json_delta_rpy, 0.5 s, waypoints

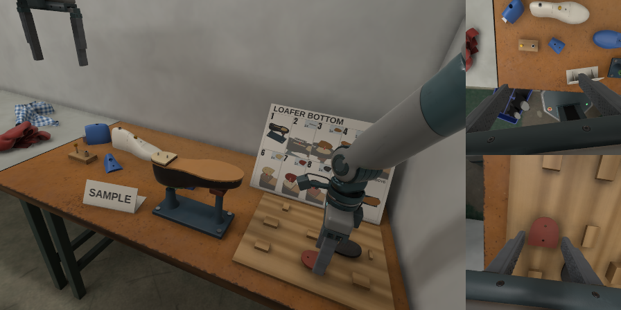R 326 -592 42, 0 1 -100, 98 -21 0, 67. L 547 179 376, 0 0 -100, 0 -100 0, 128. Base. Camera -114 -413 521, 87 10 -48, 16 -98 9

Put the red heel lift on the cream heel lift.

{"right": {"position": {"x": -0.1, "y": 0.0, "z": -9.3}, "rotation": {"roll": -0.1, "pitch": -0.1, "yaw": 0.0}}, "left": {"position": {"x": 0.1, "y": 0.0, "z": -0.1}, "rotation": {"roll": -0.1, "pitch": 0.0, "yaw": 0.0}}, "base": {"forward": 0.0, "left": -0.1, "turn_left": 0.0}}
